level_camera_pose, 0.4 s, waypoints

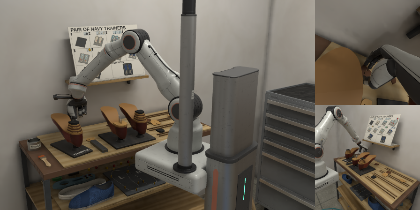R -452 652 1762, 2 100 0, -35 1 93, 42, tips 21 37 176, 33 103 177, 9 99 178, -14 59 81, -31 59 73. Base. Camera 717, 0 29 96, 100 0 0
R387663690502600500465501593042t500500500i500500500m500500500r500500500l500500500 B500500500

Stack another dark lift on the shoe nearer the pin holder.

R401649678502600501445500584027t501511498i500498500m500493498r499502499l500501499
